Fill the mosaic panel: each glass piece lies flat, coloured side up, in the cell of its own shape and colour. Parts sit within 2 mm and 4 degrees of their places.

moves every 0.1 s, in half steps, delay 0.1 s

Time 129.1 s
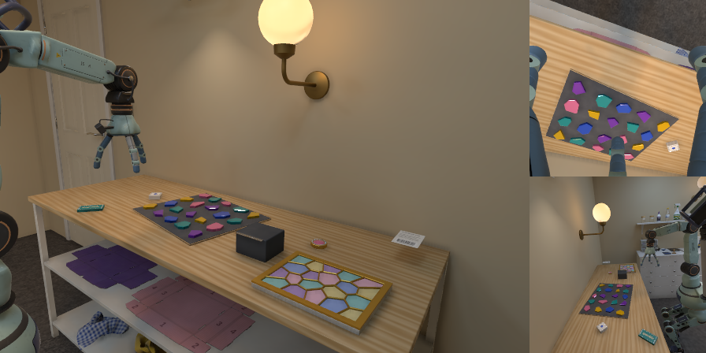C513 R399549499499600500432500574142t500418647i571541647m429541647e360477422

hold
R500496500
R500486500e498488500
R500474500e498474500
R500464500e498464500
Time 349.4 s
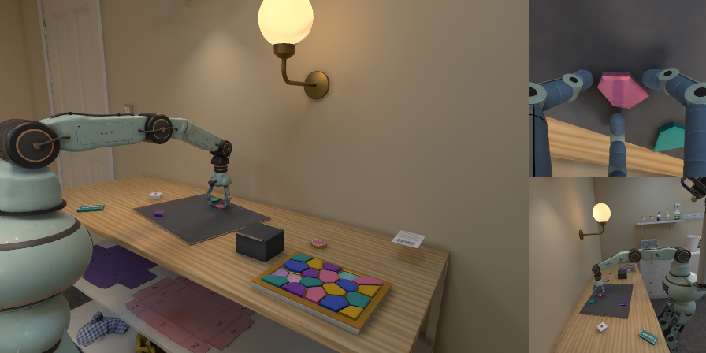C513 R457614602500600500435500576056t500464646i531518647m469518647e409525535

R500504500t500504500i496498500m505497500
Rt500504500i496498500m505497500
Rt500504500i496498500m505497500
Rt500504500i496498500m505497500
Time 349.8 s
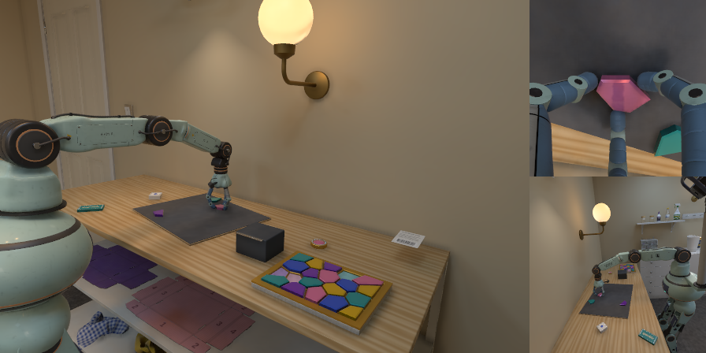C513 R457615602500600500435500576044t500469646i526515647m475515647e409526535

Rt500499501i499500500m501499500
Rt500502499i495497498m505497498
Rt500506498i491495497m509495496
Rt500509497i488493496m512493495
Ri489494496
R500496500m511494495
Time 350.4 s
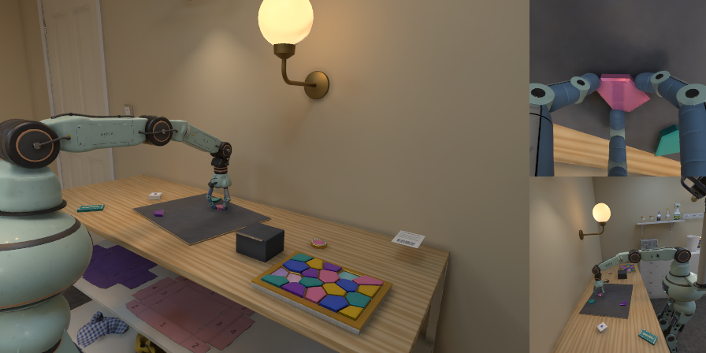C513 R457615602500600500435500576040t500471646i525514646m476513647e409526535

R500480500
R500458500
R503430496m511495496
R506410487498502500500
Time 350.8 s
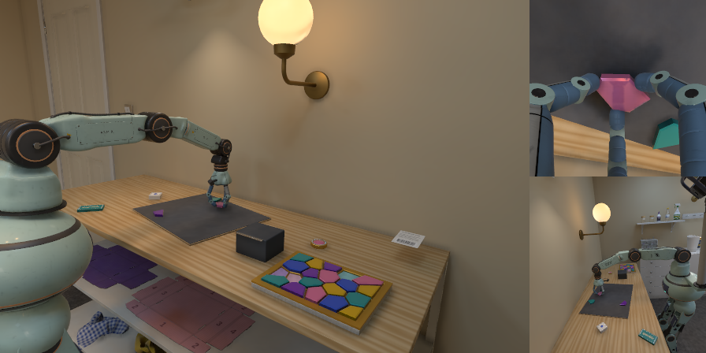C513 R458609602500600500435500576040t500471646i525514646m477513646e409518534

R521416455498508498500
R537438421498514498500
R546466400498516498500
R550488392496518497500
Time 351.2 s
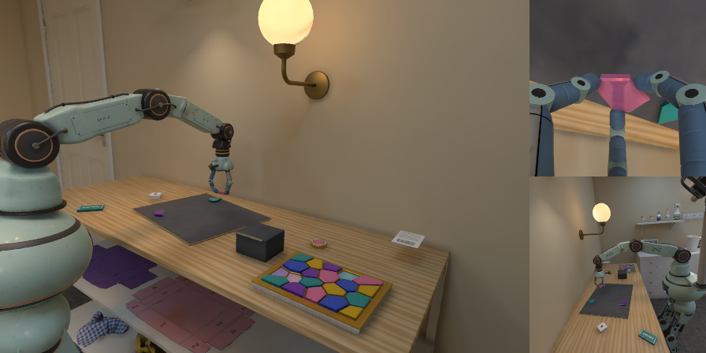C513 R462594593501600500440501580040t500471646i525514646m477513646e410501529

R550498390496518497500
R552500391497518495500
R552500391499518496500
R552500389499518496500
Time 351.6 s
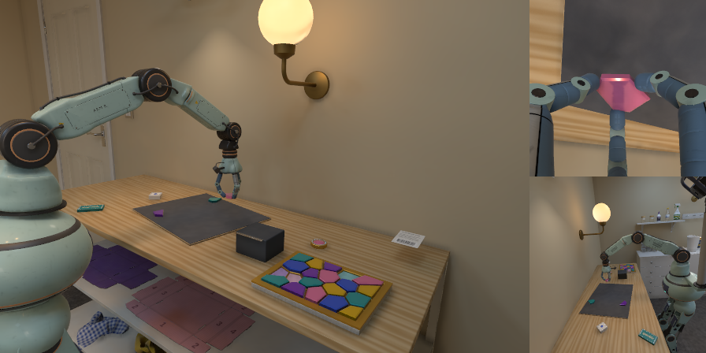C513 R473593569504600498451504587040t500471646i525514646m477513646e415488518

R552500389497520495500
R550500390497520495500
R550500390499518496500
R552500391499518496500
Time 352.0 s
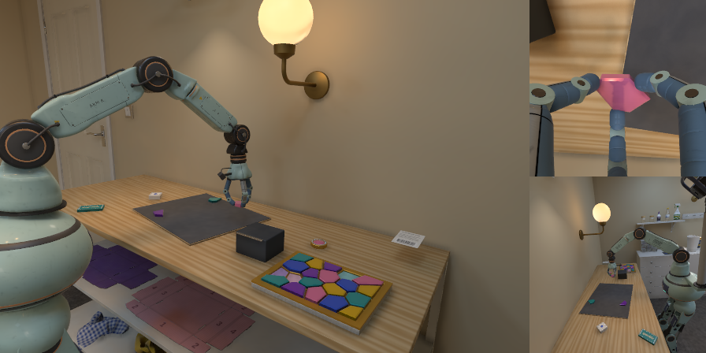C513 R485593544507600496465506594040t500471646i525514646m477513646e421482506

R552498391499518496500
R552500391499518496500
R552500389499518496500
R550500390497518493500
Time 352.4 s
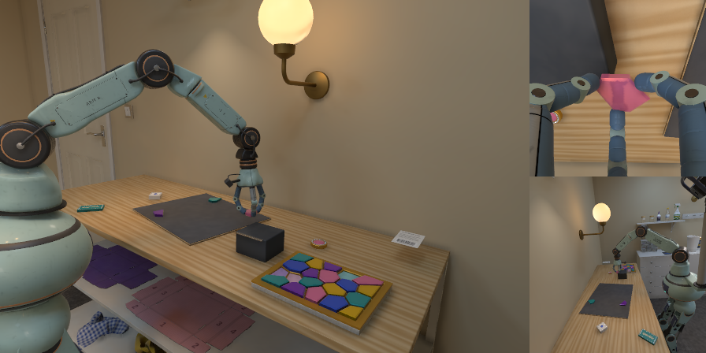C513 R497593520509599495479507597040t500471646i525514646m477513646e426479494

R550500390497518493500
R552500391499518496500
R552500391501518494500
R552500389499518494500
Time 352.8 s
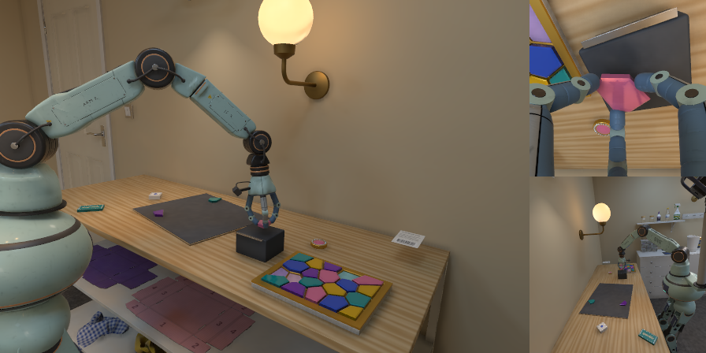C513 R508593495512599493492508599040t500471646i525514646m477513646e431480482

R552500391499518494500
R552504391499518496500
R549514396501512496500
R543528406501508496500
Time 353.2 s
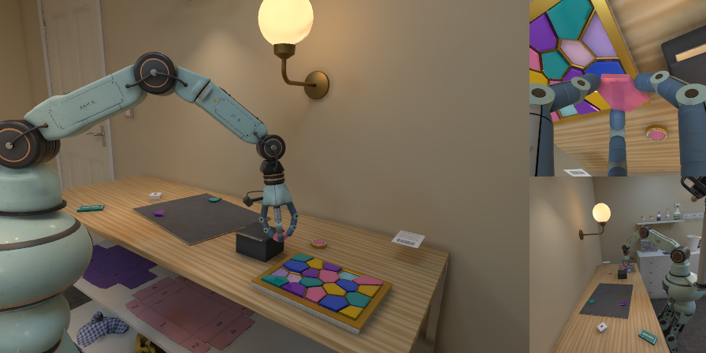C513 R519593471514599491506508599040t500471646i525514646m477513646e437485470

R531542432
R521552457
R511544482
R503528494
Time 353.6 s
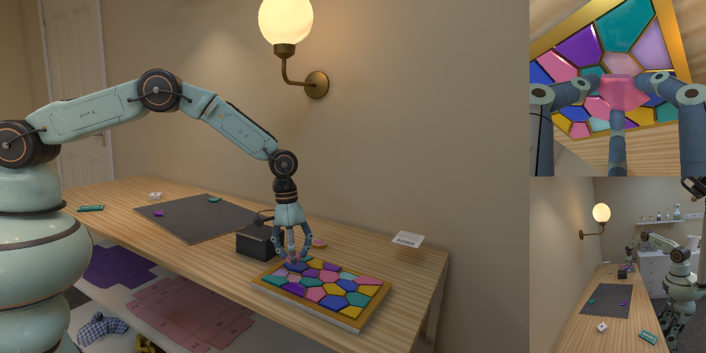C513 R527603455515598491510508599040t500471646i525514646m477513646e443498461

R498514500
R498504502t500508497m510496497
hold
hold
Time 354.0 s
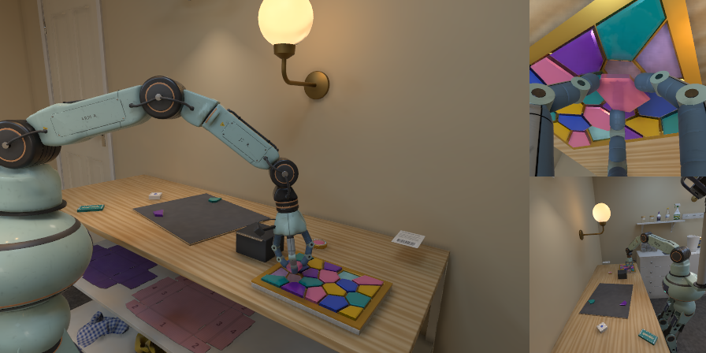C513 R527606454515598491510508599040t500471646i525514646m477513646e443499461

R502508500499500504500
R502518500501500506500
R502524500
R502520500
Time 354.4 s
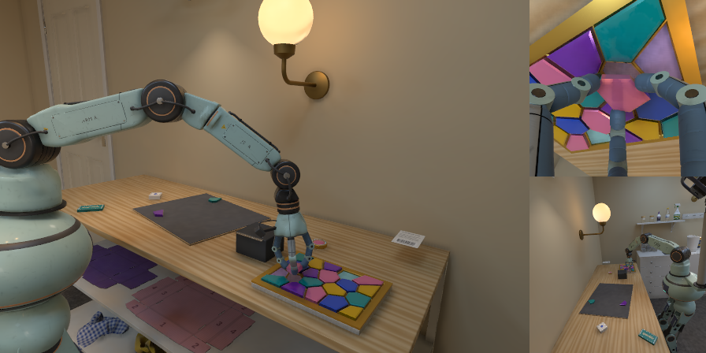C513 R527608455513599491510508599040t500472646i525514647m476514647e444501461

hold
R500502500
hold
hold
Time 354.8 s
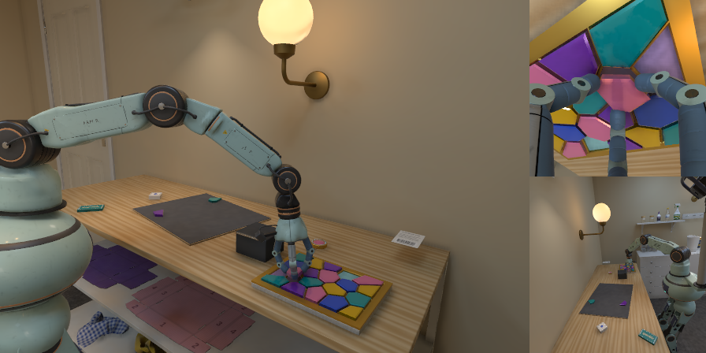C513 R527611455513599491510508599040t500472646i525514647m476514647e445504461

R498502498t500504499i494497498m506497498
R498504498t500501500i499500500m501500500
R498504498t500498500i502501500m498501500
Rt500496500i503502500m496502500
R500494500t500489500i509505500m489506500
